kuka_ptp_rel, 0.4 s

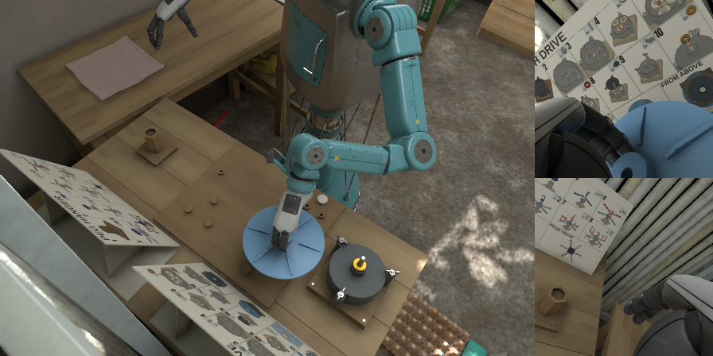R joints 123 44 -110 124 68 -72 84, 476 -159 311, 0 0 -100, 100 0 0, 96, tips 15 -12 123, 21 106 124, 4 106 125. L joints 17 50 -2 111 22 -91 56, 470 473 159, 2 1 -100, -72 -70 -2, 34, tips 15 -21 124, 22 -70 125, 4 -70 125. Torso joints 333. Camera 709 821 973, -28 -51 -81, -88 48 1

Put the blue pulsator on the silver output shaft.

R: PTP_REL {A1 -0.03, A2 0.00, A3 -0.01, A4 -0.07, A5 0.00, A6 0.04, A7 -0.06}
L: PTP_REL {A1 -22.85, A2 6.13, A3 28.22, A4 4.31, A5 15.85, A6 7.80, A7 -15.02}
L: GRIP(19.5)
